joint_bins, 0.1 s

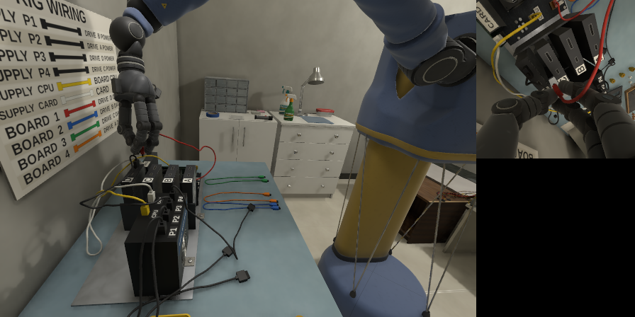R joints 150 56 92 68 68 36 84, 278 -1101 1027, 34 11 -93, 49 83 27, 0, tips 0 -8 176, 15 13 179, -15 5 177. Torso joints 685. Base. Camera 787 -902 1231, -91 9 -41, 7 100 7

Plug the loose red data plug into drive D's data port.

125 131 134 123 124 135 135 0 128 128 128 128 128 128 128 128 128 128 128 128 128
